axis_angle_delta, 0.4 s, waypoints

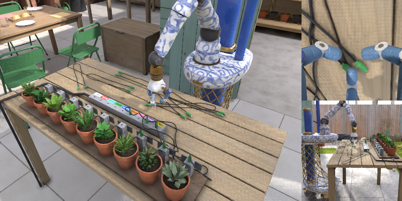R 455 -78 34, 0 0 -100, 74 -67 0, 33, tips 0 -24 132, 21 12 133, -21 12 133. Base. Camera 1229 480 736, -64 -49 -58, -60 80 -1

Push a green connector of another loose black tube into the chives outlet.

position: 0.0 -1.5 -0.6; rotation: -0.01 0.00 1.00 2.3; gripper: 3.3; thumb: 0.0 -0.1 0.0; index: 0.0 0.0 0.0; middle: 0.0 0.0 -0.1
base: 0.0 0.0 0.0
